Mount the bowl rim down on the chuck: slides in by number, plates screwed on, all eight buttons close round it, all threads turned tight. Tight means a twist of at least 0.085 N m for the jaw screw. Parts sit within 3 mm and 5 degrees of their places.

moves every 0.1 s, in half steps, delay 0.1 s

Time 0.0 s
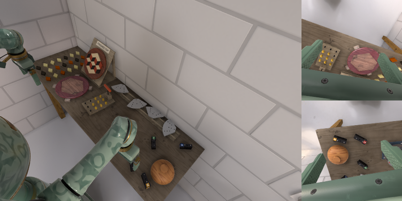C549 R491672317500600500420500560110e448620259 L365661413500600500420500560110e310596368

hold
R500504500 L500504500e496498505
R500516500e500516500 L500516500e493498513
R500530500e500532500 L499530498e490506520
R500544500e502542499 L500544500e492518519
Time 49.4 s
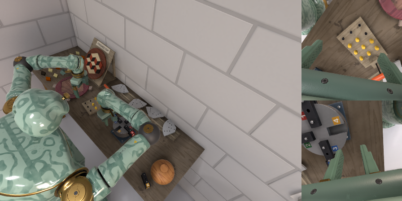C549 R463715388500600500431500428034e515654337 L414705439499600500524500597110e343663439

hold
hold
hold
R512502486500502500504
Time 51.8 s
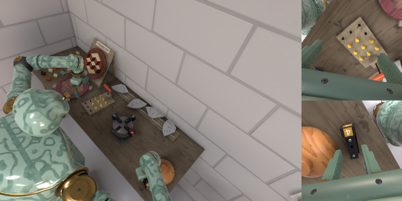C549 R519738320500600500408500462038e530669250 L414705439499600500524500597110e343663440

hold
R500510500
R500522500
R502528499
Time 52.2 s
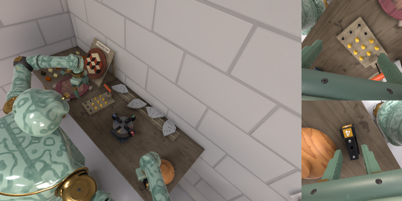C549 R519740320500600500407500462038e530669249 L414705439499600500524500597110e343663440

R500528497
R500522497
R499516498
R500508500
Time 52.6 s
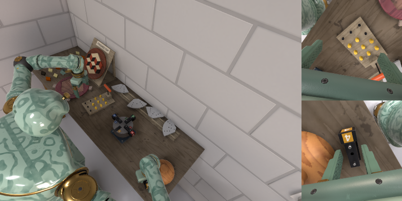C549 R519745319500600500407500462038e530671250 L414705439499600500524500597110e343663440

hold
hold
R499500498500500500462
hold
hold
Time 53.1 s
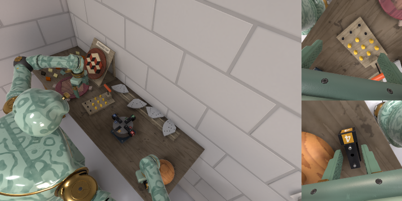C549 R519746319500600500407500462030e530671250 L414705439499600500524500597110e343663440

R500498500
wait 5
R500498500
hold
hold
R498480501
R495460504500504500500
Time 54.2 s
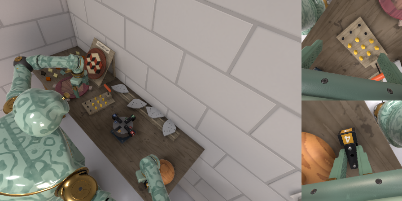C549 R519746319500600500407500462020e530671250 L414705439499600500524500597110e343663440

R479446519500512500500
R459438539500522500500
R438450560499534498500
R421466574500542500500e534474613
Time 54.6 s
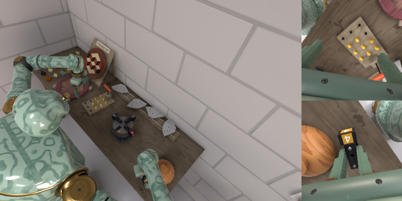C549 R515736323500600500404500471020e532669254 L414705439499600500524500597110e343663440

R414478579500546500500
R415480580500548500500
R413482580501548502500
R413482580501546502500
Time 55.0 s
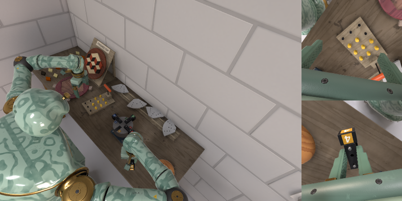C549 R497731340501600499400501504020e538663282 L414705439499600500524500597110e343663440

R412482583501548502500
R412482583501548502500
R414482582503546500500
R420482577503544500500
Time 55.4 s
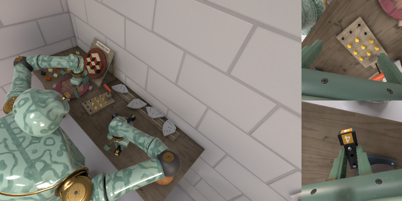C549 R478728358500600499408500539020e532656312 L414705439499600500524500597110e343663440

R433488567501538502500e448484580
R453494557501530502500e460498559
R478502540501518502500e477504533
R497506525501508502500
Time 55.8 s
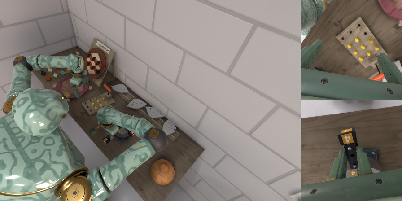C549 R464726372500600499422501563020e520652331 L414705439499600500524500597110e343663440

R503504510
R501500502
hold
R500496500
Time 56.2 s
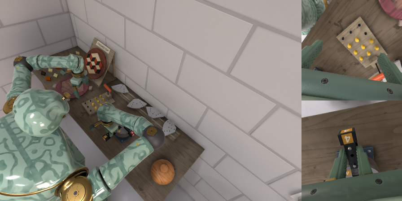C549 R464727375500600500424500565020e519653332 L414705439499600500524500597110e343663440

hold
R501496502
R504496502
R505498504
hold
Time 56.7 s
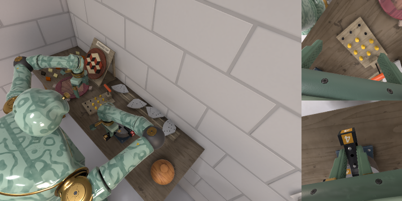C549 R464727376499600500424500565020e519653332 L414705439499600500524500597110e343663440

R502500503502500499500
R504502502
hold
R504500502
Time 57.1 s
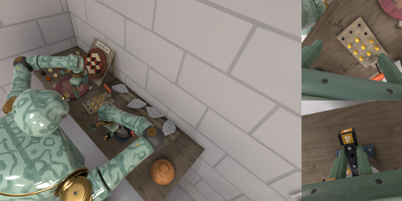C549 R465728376499600500424500565020e519654332 L414705439499600500524500597110e343663440

R506500501502502499500
hold
R507498502500504500500
R506498505500506500500
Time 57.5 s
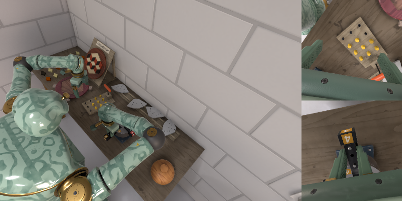C549 R465728376499600500425499566020e520654332 L414705439499600500524500597110e343663440

hold
hold
hold
R504496502500500497500
R500496500500498497500
